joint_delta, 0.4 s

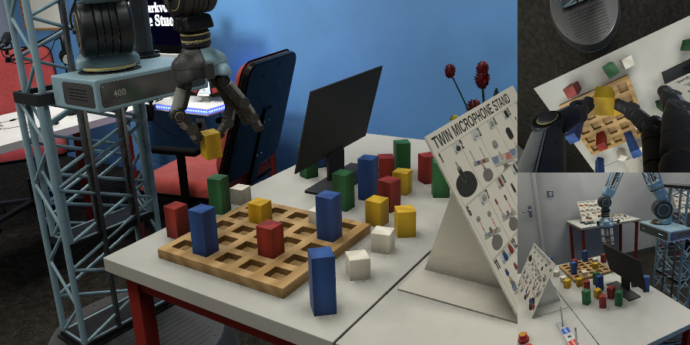R joints 25 18 16 135 -2 30 -75, 485 -60 1007, -3 7 -100, 38 92 6, 29, tips 0 -27 175, 30 99 175, 0 25 178, -30 99 175. Torso joints 568. Camera 1394 -863 1302, -66 68 -31, 73 67 -7

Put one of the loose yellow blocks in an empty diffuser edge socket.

R523543455411537537577485t500522491i500500500m500466484r500500500
